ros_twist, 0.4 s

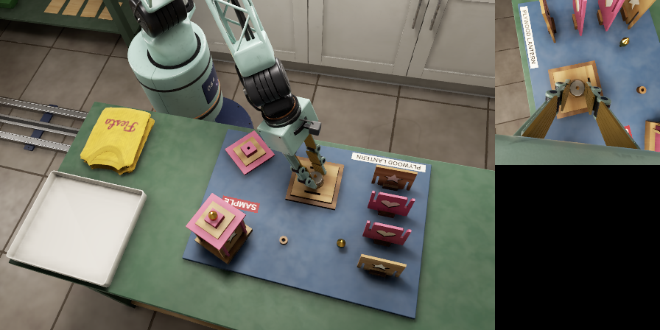R 627 -405 68, 34 -11 -93, -33 -95 -1, 37. Camera 733 -916 1103, -25 42 -87, 95 29 -13

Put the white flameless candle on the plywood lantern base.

twist: {linear: {x: 0.000, y: 0.000, z: 0.000}, angular: {x: 0.00, y: 0.00, z: 0.00}}
gripper: {position: 0.054}
